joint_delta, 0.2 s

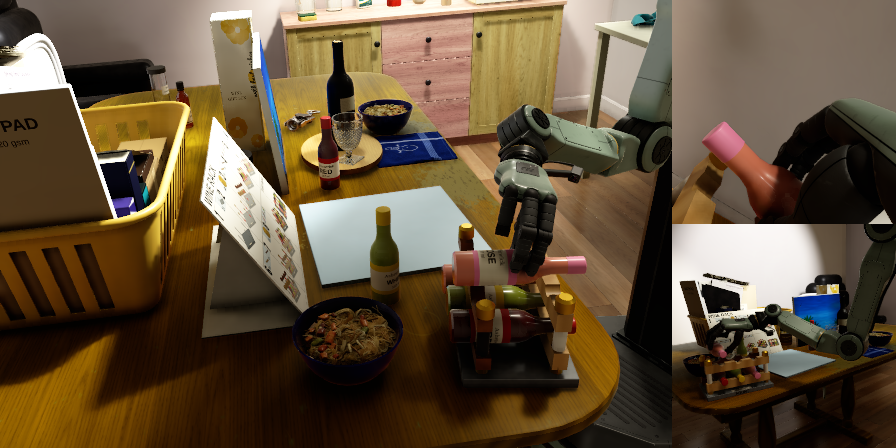R joints -2 9 105 50 -59 -60, 663 187 175, 50 33 -80, 44 70 56, 44, tips 20 24 149, 31 86 150, 9 87 150, -14 52 68. Torso joints 624. Base. Camera 1233 747 666, -39 -79 -47, -88 47 -6

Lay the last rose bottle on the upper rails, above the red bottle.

R498495490504514480485t502535490i498484496m499484494r500499500 B500500500
